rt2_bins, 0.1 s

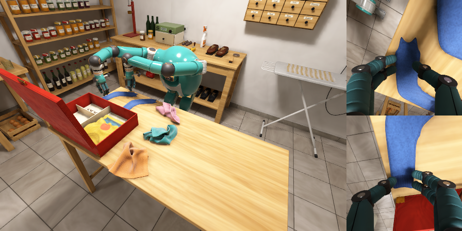R 624 -289 62, 0 2 -100, 9 100 2, 28, tips 0 -23 146, 12 22 147, -12 22 147. L 452 -170 62, -2 -1 -100, 90 43 -2, 28, tips 0 23 146, 12 -22 146, -12 -22 146. Base. Camera 1271 660 714, -68 -37 -63, -51 86 5

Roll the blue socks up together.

0 128 128 123 128 128 128 200 128 128 128 128 128 128 128 128 128 128 128 123 128 127 128 199 128 128 128 128 128 128 128 128 128 128 128 128
